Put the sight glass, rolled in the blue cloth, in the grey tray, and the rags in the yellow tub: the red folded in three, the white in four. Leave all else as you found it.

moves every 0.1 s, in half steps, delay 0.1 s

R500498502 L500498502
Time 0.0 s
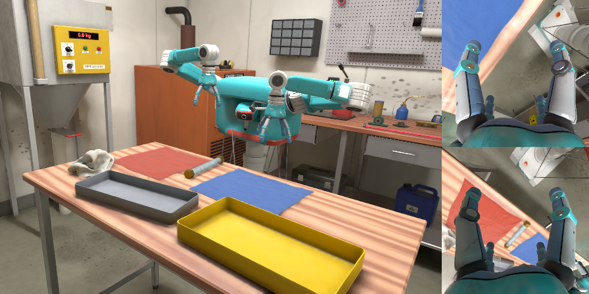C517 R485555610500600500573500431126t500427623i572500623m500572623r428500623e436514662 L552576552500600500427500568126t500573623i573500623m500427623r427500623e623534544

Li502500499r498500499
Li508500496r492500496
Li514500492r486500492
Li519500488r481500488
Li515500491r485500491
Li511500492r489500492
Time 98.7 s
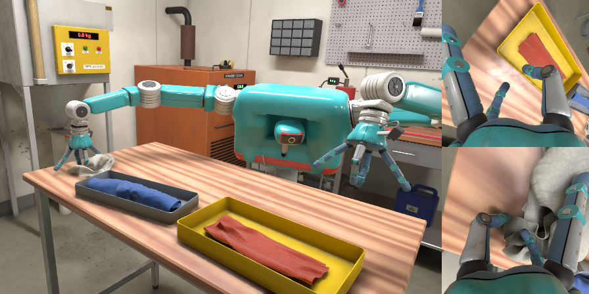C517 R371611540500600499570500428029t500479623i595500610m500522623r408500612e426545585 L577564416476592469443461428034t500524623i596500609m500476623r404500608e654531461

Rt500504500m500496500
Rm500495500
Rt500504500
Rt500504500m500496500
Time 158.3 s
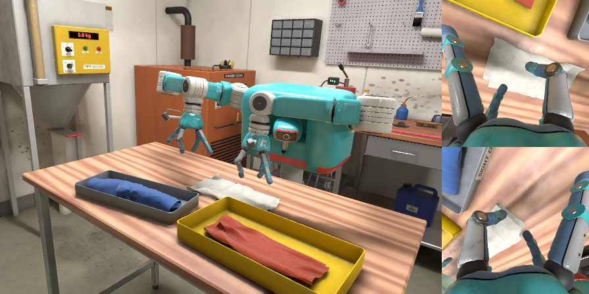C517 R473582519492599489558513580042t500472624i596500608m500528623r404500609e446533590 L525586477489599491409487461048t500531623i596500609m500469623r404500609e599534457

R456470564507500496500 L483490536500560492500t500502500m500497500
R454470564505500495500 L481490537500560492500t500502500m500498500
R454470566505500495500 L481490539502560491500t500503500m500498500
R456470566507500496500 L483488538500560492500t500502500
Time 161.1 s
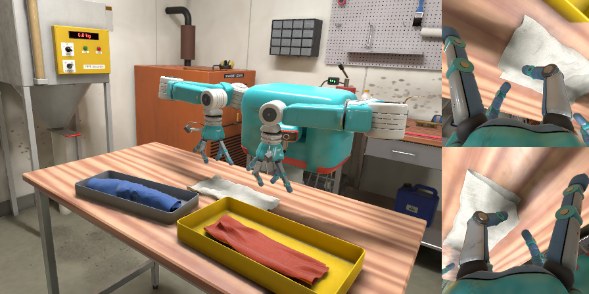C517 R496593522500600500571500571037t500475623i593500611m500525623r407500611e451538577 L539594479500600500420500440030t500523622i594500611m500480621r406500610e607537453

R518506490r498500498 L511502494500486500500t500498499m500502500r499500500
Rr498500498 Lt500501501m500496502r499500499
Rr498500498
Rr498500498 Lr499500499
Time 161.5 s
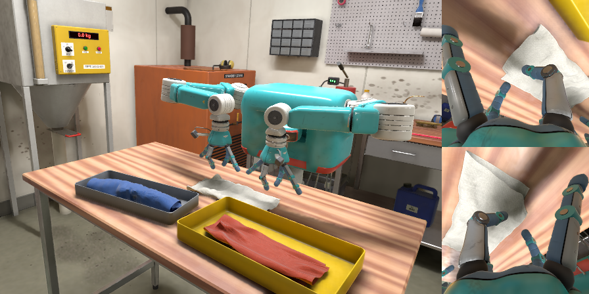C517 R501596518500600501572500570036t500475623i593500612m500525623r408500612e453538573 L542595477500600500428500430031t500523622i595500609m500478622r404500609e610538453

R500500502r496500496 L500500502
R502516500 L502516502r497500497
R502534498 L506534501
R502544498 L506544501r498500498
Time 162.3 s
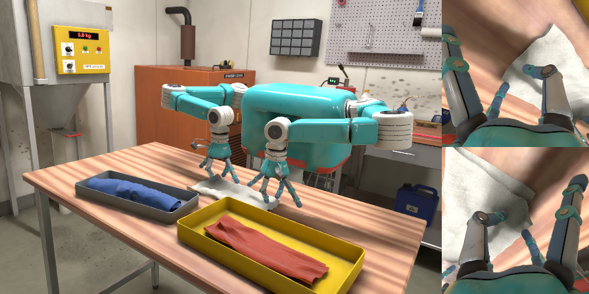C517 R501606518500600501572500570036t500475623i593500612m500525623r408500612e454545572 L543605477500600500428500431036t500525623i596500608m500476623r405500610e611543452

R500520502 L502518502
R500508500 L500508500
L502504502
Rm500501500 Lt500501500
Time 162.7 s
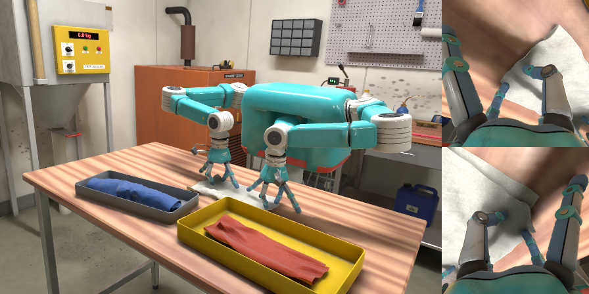C517 R501611518500600500572500570036t500475623i593500612m500524623r408500612e454547571 L543609477499600500428500431035t500524623i596500608m500476623r405500610e610545452

Rt500500501
Rt500503501m500497501 Lt500497500m500504500r498500498
Rt500504501 L502502502m500505500
Rt500505500m500496500 Lt500496500
Rt500506500m500494500 Lt500496500m500505500
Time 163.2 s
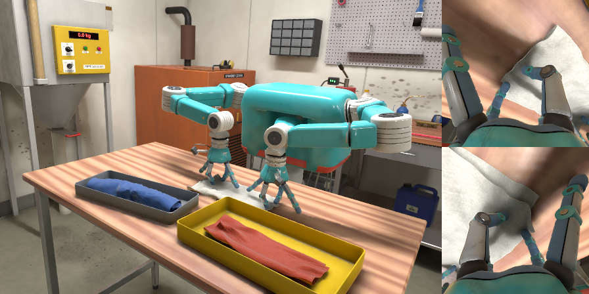C517 R501611518500600500572500570033t500477623i593500612m500523623r408500612e454547571 L543609477499600500428499431031t500522623i596500608m500478623r406500610e610545452

Rt500506500 Lt500496501m500505500
Rt500505500m500495500 Lm500505500
Rt500505500m500495500 Lt500496500m500505500
Rt500505500m500495500 Lt500495500m500505500
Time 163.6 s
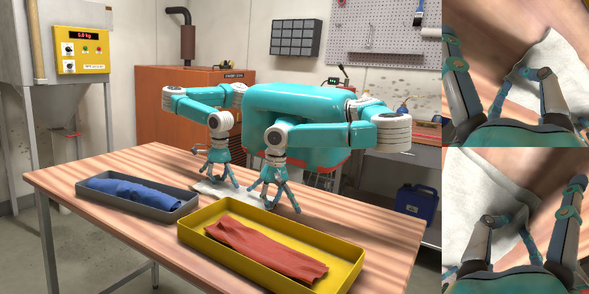C517 R501611518500600500572500570019t500484623i593500612m500517623r408500612e454547571 L543609477499600500428499431021t500518623i596500608m500484623r406500610e610545452

Rt500505500m500495500 Lm500505500
Rt500505500m500495500 Lt500496500m500505500
Rt500505500m500494500 Lt500496500m500505500
Rt500505500m500498500 Lt500496500m500505500
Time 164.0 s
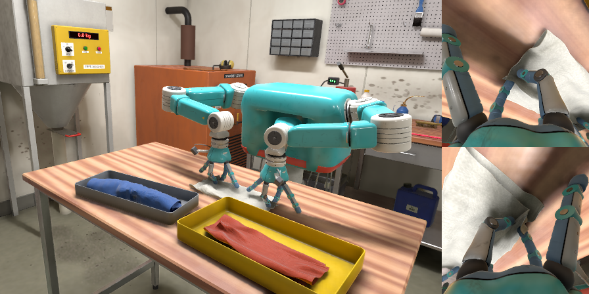C517 R501611518500600500572500570011t500489623i593500612m500514624r408500612e454547571 L543609477499600500428499431010t500512623i596500608m500489623r406500610e610545452

Rt500506497i503500497m500491495 Lt500496501m500506500
Rt500514491i501500499m500478486r498500498 Lt500499500m500506499
Rt500521485i498500501m500468476r501500501 Lt500495498m500509496r498500498
Rt500521484i496500503m500468474r503500503 Lt500485491i496500503m500523485r501500500
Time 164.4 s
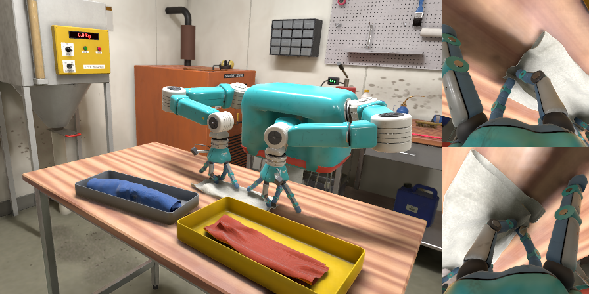C517 R501611518500600500572500570001t500494622i592500612m500509622r409500613e454547571 L543609477499600500428499431007t500511624i596500608m500491625r406500610e610545452

Ri496500503m500469475r504500503 Lt500477485i495500504m500532474r503500502
Ri497500502m500469475r504500503 Lt500478484i495500504m500533472r505500504
Rt500520485r504500503 Li495500504m500532472r504500503
Li495500504r503500502
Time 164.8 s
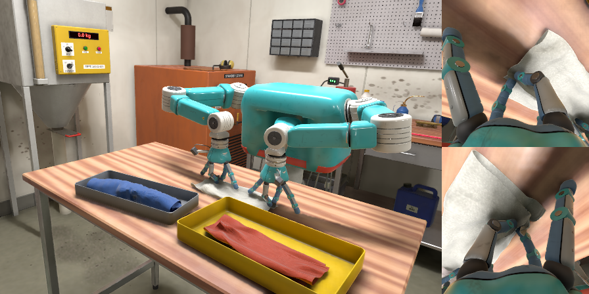C517 R501611518500600500572500570001t500495621i585500617m500509622r412500616e454547571 L543610477500600500428500431000t500507622i592500612m500494623r411500615e610545452

Ri501500499 Li494500504r502500501
Li494500504
Li494500504r499500499
Li494500503
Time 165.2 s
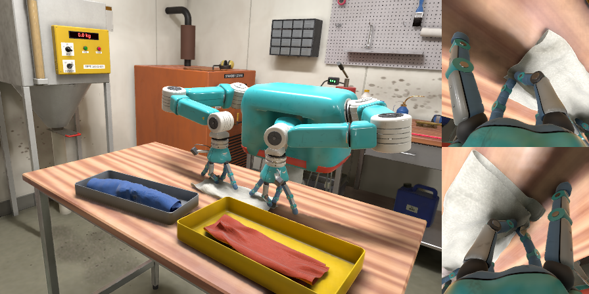C517 R501611518500600500572500570001t500495621i581500620m500509622r415500618e454547571 L543610477500600500428500431000t500507622i585500617m500494623r418500619e610545452

R500496502 L502500500i494500503r497500498
R500484500 L500486498500498500500i494500503
R497472496500496500500 L499472496500496500500i495500503
R492462491500494500500 L496462493500494500500
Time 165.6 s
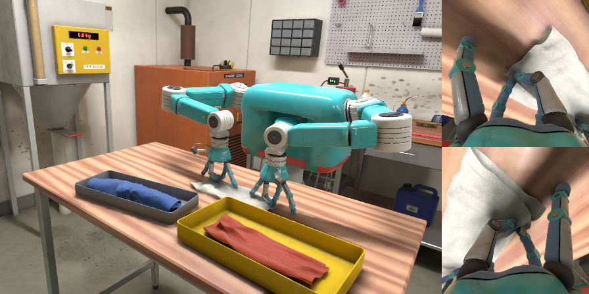C517 R501609517500600500571500570001t500495621i581500620m500509622r415500618e454546571 L542608476500600500428500430000t500507622i578500620m500494623r418500620e610544452

R489460486500494500500 L494462491500494500500
R483462479500494500500 L489464486500494500500
R480466473500494500500 L486466482500492498500
R480470473500494500500 L486470482
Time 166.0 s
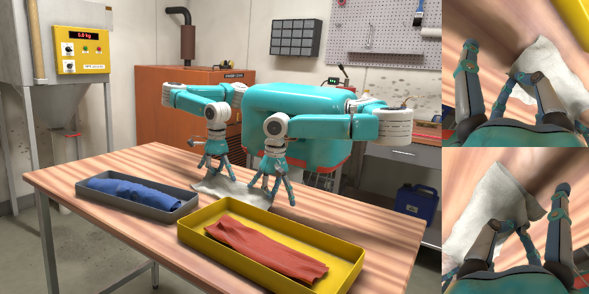C517 R498602513500600500568500573001t500495621i581500620m500509622r415500618e454543571 L541601474500600501432500427000t500507622i576500622m500494623r418500619e610541452

R481476479500494500500 L489474486498494500500
R489484488 L494484493
hold
hold
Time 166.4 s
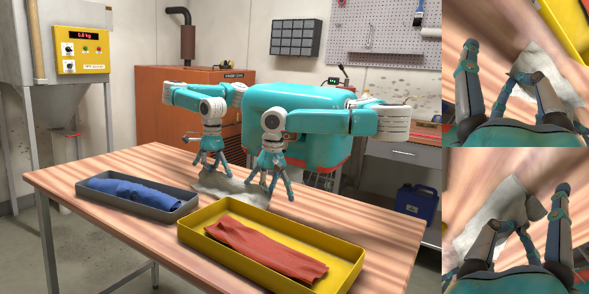C517 R494598510500600501566499575001t500495621i581500620m500509622r415500618e455541570 L539597471500600500434500424000t500507622i576500622m500494623r418500619e609538453

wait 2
R509504514504500497500 L511504512
R518512527507500494500 L519510525
R524516536511500492500 L525514534
R526516538513500491500 L526516538
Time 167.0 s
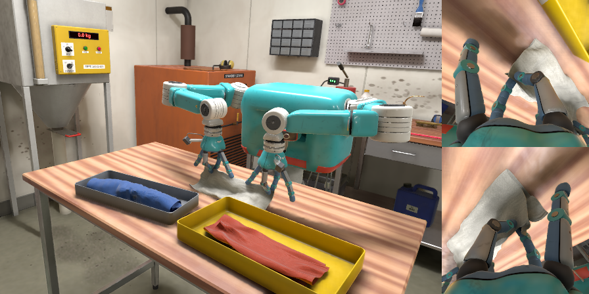C517 R496599512502600503566496575001t500495621i581500620m500509622r415500618e454542570 L540598473500600500434500425000t500507622i576500622m500494623r418500619e610539453

R526518538512500489500 L526516538
R525518534512498489500e498512502 L526516536
R523518532513500491500 L525514534
R520516531511500494500 L523514532502500500500
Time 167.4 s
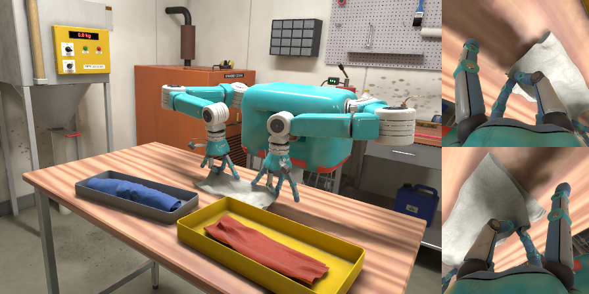C517 R501603519509599511565486575001t500495621i581500620m500509622r415500618e454545572 L545601480500600499434500424000t500507622i576500622m500494623r418500619e612540452

R518516529509500494500 L520514531
R515514523507500494500 L518510527
R511508516505500495500t500510492m500479485r497500498 L511504516
Rt500491499i508500494m500502497r496500497
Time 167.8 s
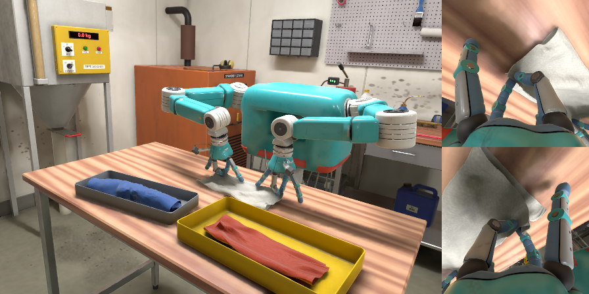C517 R506607526514597519564476573001t500495621i581500620m500509622r415500618e453548572 L550605487500600500434500425000t500507622i576500622m500494623r417500619e613542452

Rt500479502i513500491m500519501r491500493 L500498502
Rt500478502m500524502 L500498502
Rt500482502r493500494
Rt500492501m500510501r494500495
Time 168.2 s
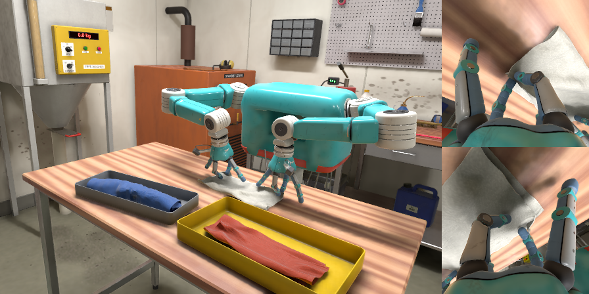C517 R506608527515597520564475573029t500478623i589500615m500520622r410500614e453548572 L550606488500600500434500425000t500507622i576500622m500494623r417500619e613542452

Ri503500497m500503500r497500497
Ri503500497r497500497
Ri503500497r497500498
hold
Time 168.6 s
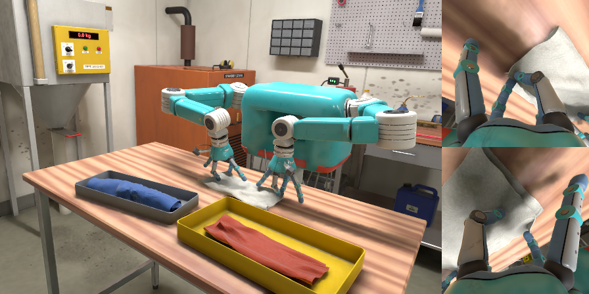C517 R506608527515597520564475573047t500470624i592500612m500530623r406500610e453548572 L550606488500600500434500425000t500507622i576500622m500494623r417500619e613542452

hold
R504482507495500503500
R507466515491500508500t500504499m500497500
R506452517484500513500t500507498i503500497m500492498r500500499
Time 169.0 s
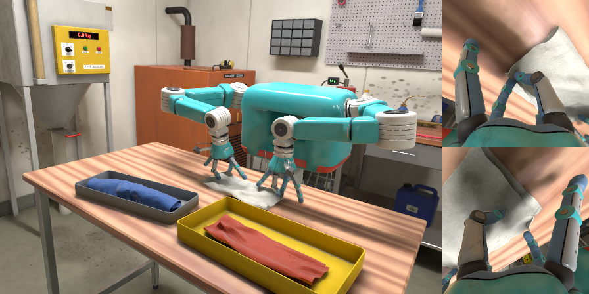C517 R506606527514598517564478574047t500470624i592500612m500530623r405500610e453548573 L550606488500600500434500425000t500507622i576500622m500494623r417500619e613542452

R501446516479500517500t500513495i501500500m500483494r502500502
R497446513479500517500t500502500i504500497m500498500r498500498
R496456509482500514500t500505499i503500498m500492498r498500498
R497474505487500509500t500497502i503500497m500505503r497500497
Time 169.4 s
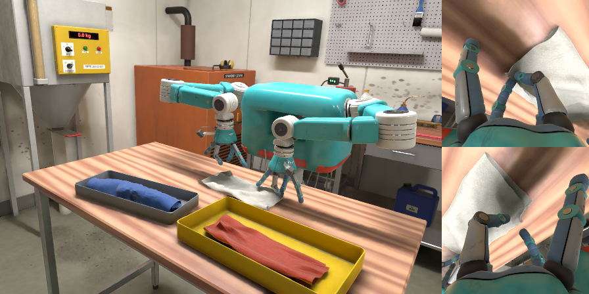C517 R506595530502600503566496575028t500478621i594500611m500520621r407500611e451539576 L550606488500600500434500425000t500507622i576500622m500494623r417500619e613542452

R498490502t500502499i501500499m500496499r498500498
Rt500497502i502500498m500505502
R502498502r498500498
R502498502502498500500m500504502
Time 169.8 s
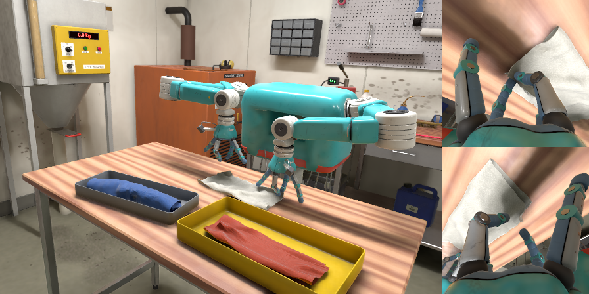C517 R506593530500600500566500575029t500478622i594500611m500521622r407500612e451537577 L550606488500600500434500425000t500507622i576500622m500494623r417500619e613542452

R505502503502488500500i503500497
R505506505500476500500r496500496
R510512508500462500500e504504499
R512516510500452500500 Le498498500
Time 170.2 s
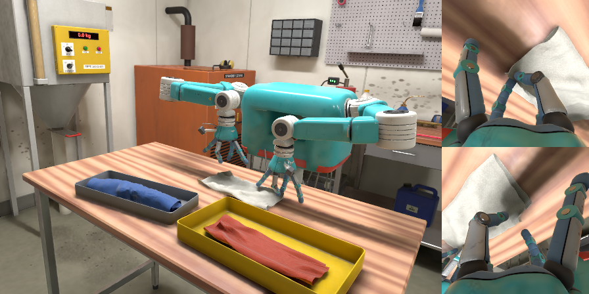C517 R506595530500600500556500583034t500476623i594500610m500524623r408500612e451538577 L550606488500600500434500425000t500507622i576500622m500494623r417500619e613542452

R512518510500446500500
R512520510498444500500
R513520512498444500500
R513520512500446500500
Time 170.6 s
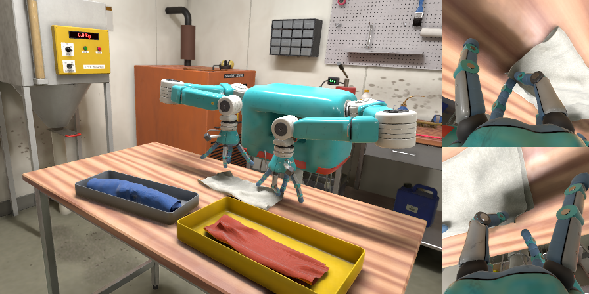C517 R509599532500600500524500597034t500476623i594500610m500524623r408500612e451540576 L550605488500600500434500425000t500507622i576500622m500494623r417500619e612542452

R510520508500456500500
R507520505500470500500
R505520503500484500500
R503520504
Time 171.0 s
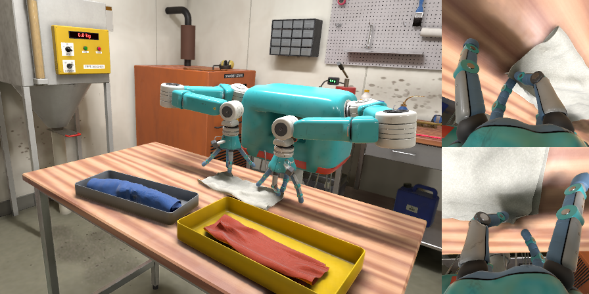C517 R511604534500600500490500599034t500476623i594500610m500524623r408500612e451544575 L550606488500600500434500425000t500507622i576500622m500494623r417500619e612542452

R500522502
R500520500t500505500i502500498m500496500
R502510500m500495500
Rt500506500m500495500
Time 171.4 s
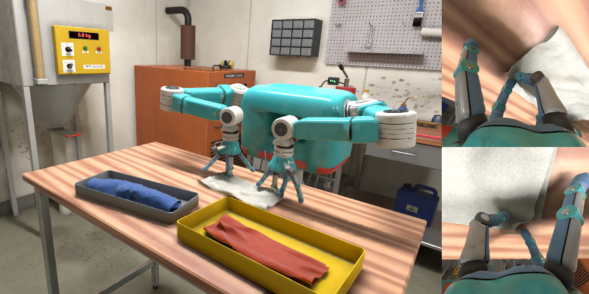C517 R511609534500600500489500599033t500477623i594500610m500523623r408500612e451547575 L550606488500600500434500425000t500507622i576500622m500494623r417500619e612542452

Rt500506500m500495500
Rt500505500m500495500
Rt500506500m500494500
R500498502t500506500m500494500
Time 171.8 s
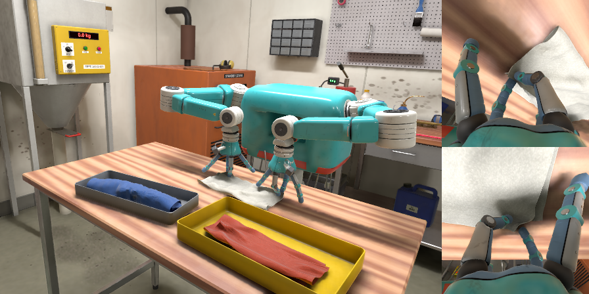C517 R511609534500600500489500599018t500485623i594500611m500517623r408500612e452547575 L550606488500600500434500425000t500507622i576500622m500494623r417500619e612542452

Rt500506500m500494500
Rt500506500m500494500
Rt500506500m500494500
Rt500506499m500494499
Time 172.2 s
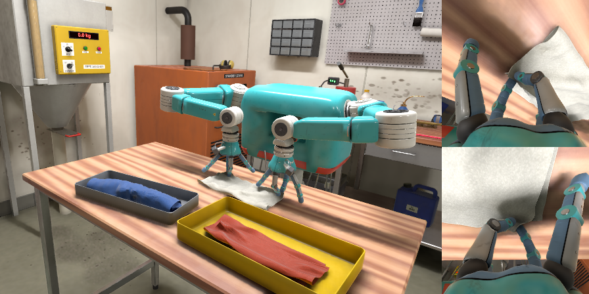C517 R511609534500600500489500599004t500492624i594500611m500510624r408500612e452547575 L550606488500600500434500425000t500507622i576500622m500494623r417500619e612542452

Rm500493499
Rt500506499m500492501
Rm500492501
Rm500490499
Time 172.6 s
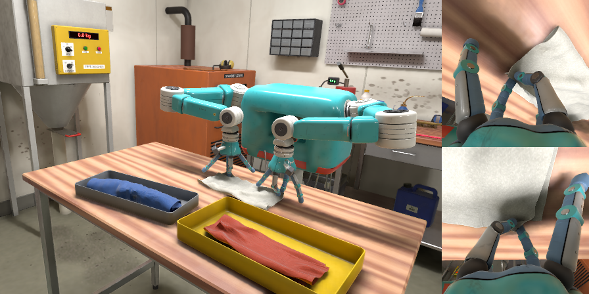C517 R511609534500600500489500599000t500495625i594500611m500508627r408500612e452547575 L550606488500600500434500425000t500507622i576500622m500494623r417500619e612542452

Rt500512493i501500499m500478489r497500497
Rt500521485i499500501m500464476r499500500
Rt500527478i496500503m500456464r502500502
Rt500526479i495500504r504500503
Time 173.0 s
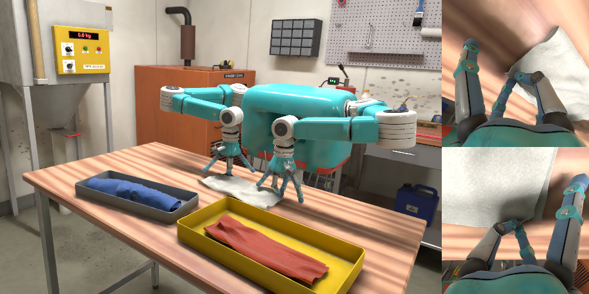C517 R511609534500600500489500599000t500497624i593500612m500505627r408500612e452547575 L550606488500600500434500425000t500507622i576500622m500494623r417500619e612542452

Ri494500504r505500504
Ri494500504r505500504
Rr505500503
Ri494500503r503500502
Ri495500503
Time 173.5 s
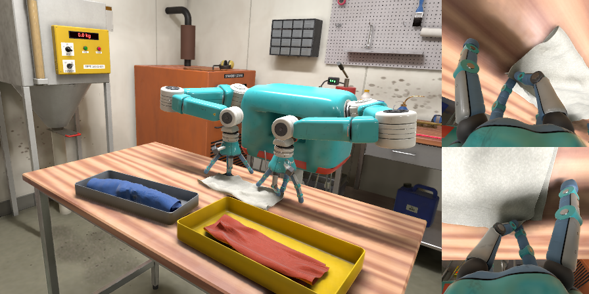C517 R511609534500600500489500599000t500498623i583500618m500505627r415500618e452547575 L550606488500600500434500425000t500507622i576500622m500494623r417500619e612542452

Ri495500503r503500502
Ri495500503
Rr502500501
Rt500524481i498500501
hold
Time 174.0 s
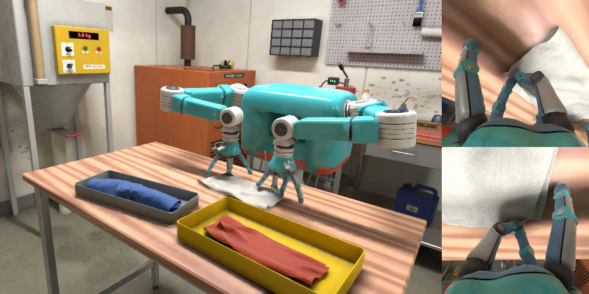C517 R511609534500600500489500599000t500499623i578500621m500505627r418500619e452547575 L550606488500600500434500425000t500507622i576500622m500494623r417500619e612542452

Rr502500501
hold
Ri499500500r503500501
Rr502500501
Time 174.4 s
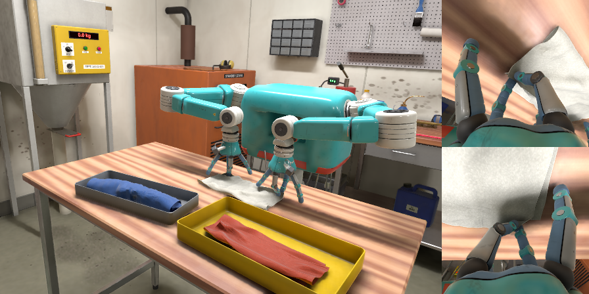C517 R511609534500600500489500599000t500499623i578500621m500505627r419500620e452547575 L550606488500600500434500425000t500507622i576500622m500494623r417500619e612542452

Rr502500501
R498490500i499500500r503500501 L500494500500498500500
R495474497 L500490498500494500500
R488460490 L494482493498492500500
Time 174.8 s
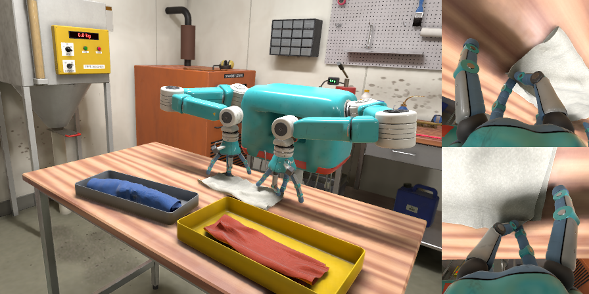C517 R510608534500600500489500599000t500499623i576500622m500505627r423500621e451547575 L550605488500600500435501424000t500507622i576500622m500494623r417500619e612542452

R480450482r501500501 L489476488498492500500
R472448473 L484472483500494500500
R466448464e500464502 L481470477
R463448459r501500500 L478468474
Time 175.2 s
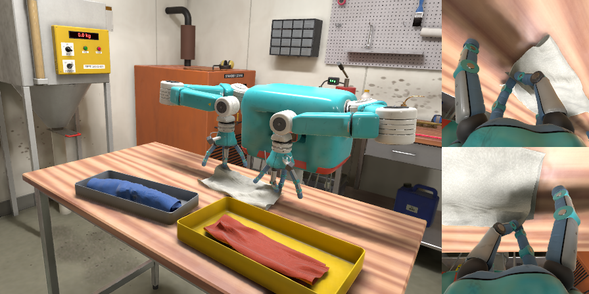C517 R506599530500600500489500599000t500498623i575500622m500505627r424500622e451541576 L548601485500600500439500421000t500507622i576500622m500494623r417500619e612540452

R460450455r500500499 L476468474
R458458453 L476474472
R453466450 L474478471
R451474449 L474482471
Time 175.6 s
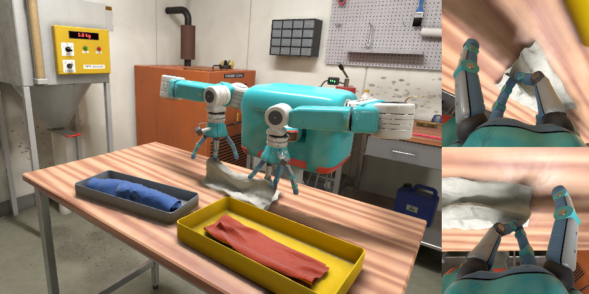C517 R496589519500600500489500599000t500499623i575500622m500505627r424500621e452536576 L542595478500600500439500421000t500507622i576500622m500494623r417500619e610537453

R450478447r500500501 L472486471
R459486459496498501500 L478490480500500500500
R481496486492498500500 L491496496504500497500
R504506518486500501500 L505500513505500495500
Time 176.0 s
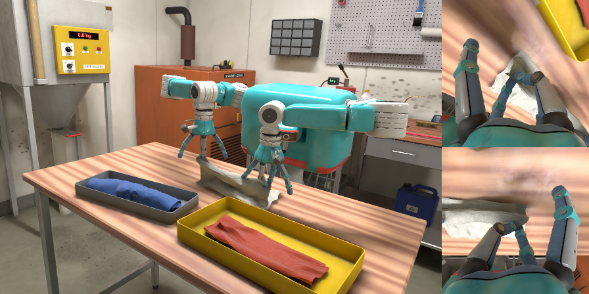C517 R487585509501600499488501599000t500499623i575500622m500505627r424500622e453535573 L537593473501600501439501421000t500507622i576500622m500494623r417500619e607537454

R523514542482502500500 L516506527509500494500
R534522554481500498500r499500499e472506553 L523510534511500494500
R534526556481500498500e475510550 L524514536511500492500
R533530552481500498500r500500499 L523518534509500492500
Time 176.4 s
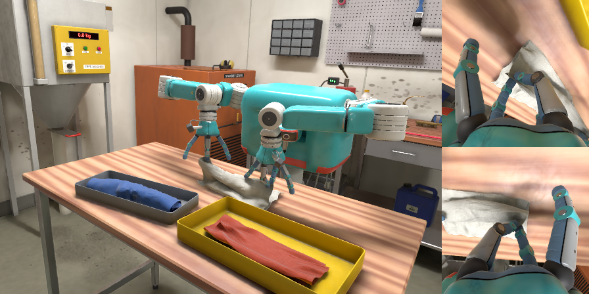C517 R491589517501599486489514598000t500499623i575500622m500505627r424500622e449537582 L540595479505600508439509421000t500507622i576500622m500494623r417500619e607538453

R530534549481500498500r501500500 L521522532511500492500
R525538544483500497500 L520522529511500492500
R522538538485500497500 L518522527511500492500
R519536533485500499500 L515522523509500494500
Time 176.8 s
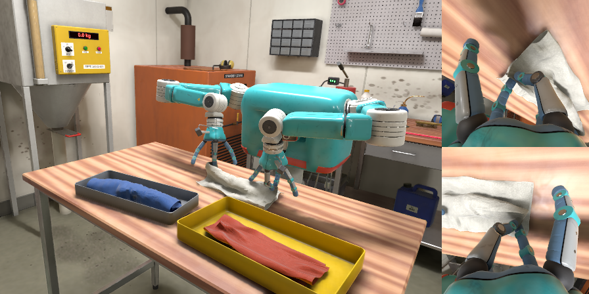C517 R497597527503596473489527596000t500498623i575500622m500505627r425500622e445541591 L545600485512598515440519422000t500507622i576500622m500494623r417500619e607541453

R516534529487500498500 L512522520509500494500
R516532527489500498500 L512520518509500494500
R515532523489500498500 L512516518509500494500
R512524518492500500500 L509512514505500495500
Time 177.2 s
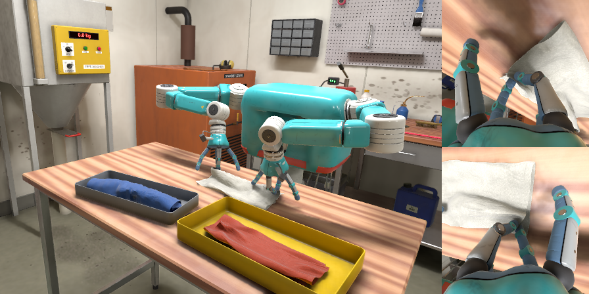C517 R501604532504594465489535593000t500498623i575500622m500505627r425500622e443547596 L547604489516597521441526424000t500507622i576500622m500494623r417500619e607545453

R506510509 L504506507
R503500504498500500500
hold
R500498502
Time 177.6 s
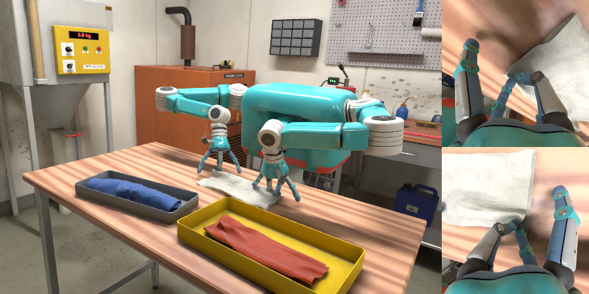C517 R502608534504592461490539592000t500498623i575500622m500505627r425500622e443551598 L548606491518596523442529424000t500507622i576500622m500494623r417500619e606547453

hold
hold
hold
hold
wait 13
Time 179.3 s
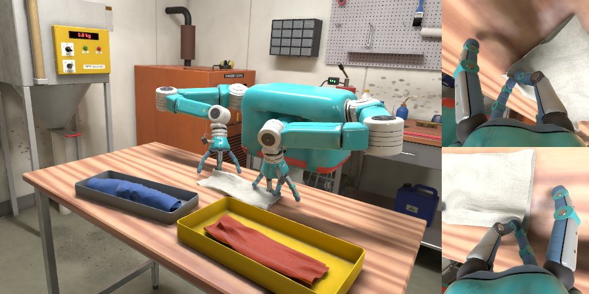C517 R502608534504592461490539592000t500498623i575500622m500505627r425500622e442551598 L548606491518596523442529424000t500507622i576500622m500494623r417500619e606547453

hold
hold
R506498509 L508498509
R509500514t500524481m500459468 L511500514i500500499
